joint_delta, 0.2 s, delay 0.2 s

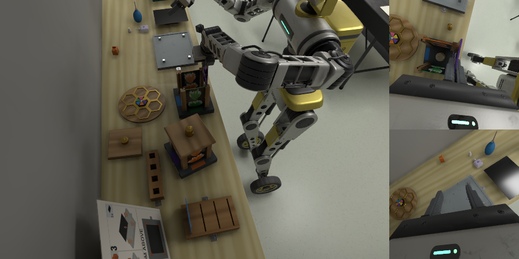R joints 11 42 17 119 -149 92 22, 468 -450 257, 67 -24 -71, -34 -94 0, 54. L joints 111 15 -112 106 -72 46 -5, 376 -69 241, 2 -40 -92, -100 -4 0, 2. Torso joints 474. Base. Camera 543 707 972, -8 -53 -84, -99 16 -1

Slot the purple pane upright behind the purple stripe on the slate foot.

L446478447491424439528498
